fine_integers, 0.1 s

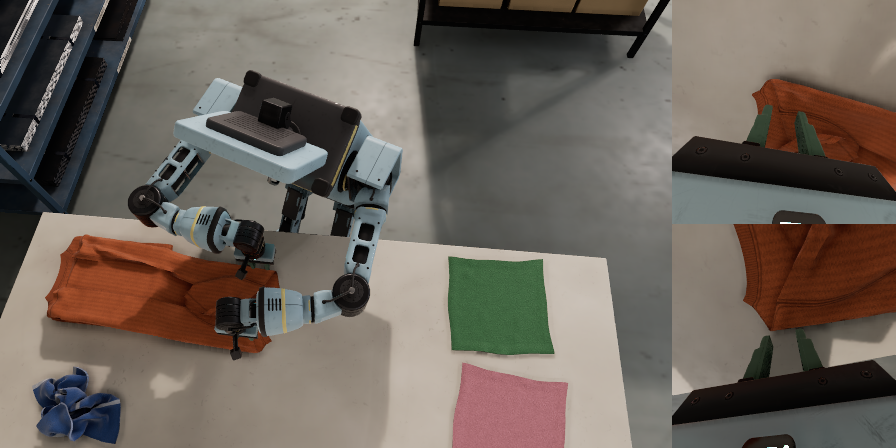R 357 15 923, -1 -1 -100, 34 -94 1, 33. L 566 82 923, -1 -1 -100, 33 -94 1, 33. Base. Camera 799 537 2418, -40 -22 -89, -44 90 -3
35733,1516,92286,30837,5383,-241,3334,56622,8227,92286,30873,5282,-116,3294,0,0,0

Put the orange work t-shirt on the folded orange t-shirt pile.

35932,3111,89386,30870,5390,-193,3334,56212,9428,89286,30832,5414,9,3294,2,-11,0
